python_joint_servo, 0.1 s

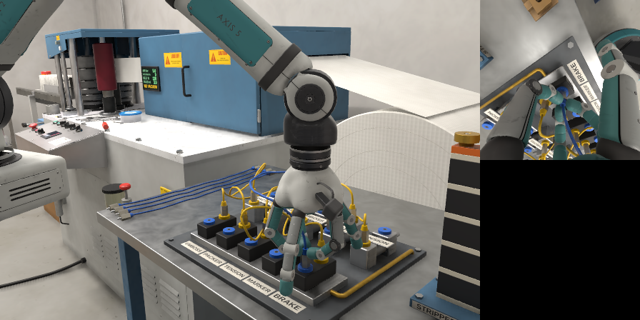R joints 70 39 93 0 47 -145, 258 -542 874, 0 0 -100, 26 96 0, 10, tips 0 -6 132, 90 -29 145, 10 14 130, -10 14 130, -91 -29 145. Torso joints 654. Base. Camera -289 -756 1189, 82 50 -26, 51 -86 -3
arm.servo_j([1.222, 0.683, 1.630, 0.007, 0.828, -2.531])
arm.gripper.move(0.010)
arm.move_thumb(0.000, -0.006, 0.132)
arm.move_index(0.090, -0.029, 0.145)
arm.move_middle(0.010, 0.014, 0.130)
arm.move_ring(-0.010, 0.014, 0.130)
arm.move_little(-0.091, -0.029, 0.145)
torso.move(0.654)
base.move(0.000, 0.000, 0.000)

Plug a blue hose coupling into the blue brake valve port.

arm.servo_j([1.221, 0.696, 1.636, 0.002, 0.813, -2.529])
arm.gripper.move(0.000)
arm.move_thumb(0.000, 0.007, 0.120)
arm.move_index(0.090, -0.029, 0.144)
arm.move_middle(0.003, 0.005, 0.124)
arm.move_ring(-0.003, 0.004, 0.124)
